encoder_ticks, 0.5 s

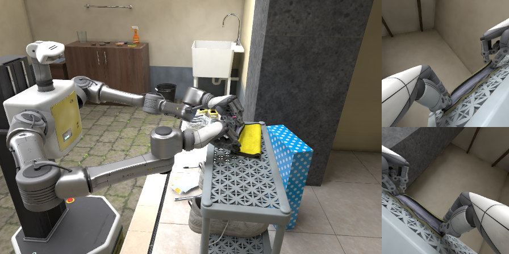R joints 68 71 -62 89 4 -20 87, 846 -327 536, 77 17 -62, 60 14 79, 0, tips 17 41 135, 18 55 136, 7 48 68, -11 47 60. L joints 79 15 -49 65 10 -30 55, 875 -147 535, 67 -42 -61, -52 33 -79, 0, tips 17 -41 135, 18 -54 135, 7 -48 68, -11 -46 60. Torso joints 482. Camera 750 -1083 972, -6 89 -45, 100 7 2
2819,2857,1343,3066,2096,1822,3039,0,17,41,135,18,55,136,7,48,68,-11,47,60,2945,2222,1490,2783,2163,1707,2677,0,17,-41,135,18,-54,135,7,-48,68,-11,-46,60,482

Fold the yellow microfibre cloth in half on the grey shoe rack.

2855,2867,1307,3065,2135,1823,3025,1,22,79,116,26,21,116,7,48,68,-11,47,60,2968,2232,1476,2780,2208,1695,2665,0,22,-76,118,25,-22,117,7,-48,68,-11,-46,61,482
